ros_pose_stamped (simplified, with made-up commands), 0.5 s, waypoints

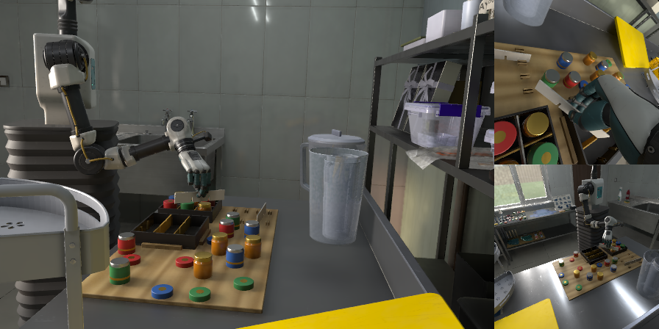R 435 -332 917, 2 0 -100, 47 -88 1, 0, tips 16 41 124, 21 55 125, 5 53 124, -10 40 66, -22 39 59. Base. Camera 315 -1646 1253, 20 96 -18, 98 -19 3
pose: {position: {x: 0.4350, y: -0.3316, z: 0.9172}, orientation: {x: 0.970, y: 0.242, z: 0.008, w: 0.004}}
gripper: {position: 0.0000}
thumb: {thumb_x: 0.0160, thumb_y: 0.0410, thumb_z: 0.1237}
index: {index_x: 0.0214, index_y: 0.0550, index_z: 0.1247}
middle: {middle_x: 0.0046, middle_y: 0.0525, middle_z: 0.1236}
ring: {ring_x: -0.0099, ring_y: 0.0401, ring_z: 0.0662}
little: {little_x: -0.0216, little_y: 0.0394, little_z: 0.0592}
base: {forward: 0.0000, left: 0.0000, turn_left: 0.000}

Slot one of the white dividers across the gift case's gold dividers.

pose: {position: {x: 0.3833, y: -0.3753, z: 0.9158}, orientation: {x: 0.999, y: 0.041, z: 0.013, w: 0.007}}
gripper: {position: 0.0004}
thumb: {thumb_x: 0.0159, thumb_y: 0.0545, thumb_z: 0.1186}
index: {index_x: 0.0208, index_y: 0.0483, index_z: 0.1222}
middle: {middle_x: 0.0048, middle_y: 0.0465, middle_z: 0.1203}
ring: {ring_x: -0.0102, ring_y: 0.0402, ring_z: 0.0666}
little: {little_x: -0.0206, little_y: 0.0395, little_z: 0.0592}
base: {forward: 0.0001, left: 0.0002, turn_left: 0.000}
